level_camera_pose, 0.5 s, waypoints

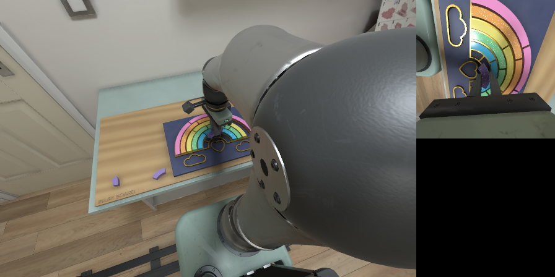R 25 466 362, 1 100 1, -47 0 88, 16. Base. Head -17 55. Camera 1333, 0 82 57, 100 0 0
R506616341501600501453500588016 B500500500 E500500

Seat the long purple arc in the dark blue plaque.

R505617341500600501453500588000 E499500
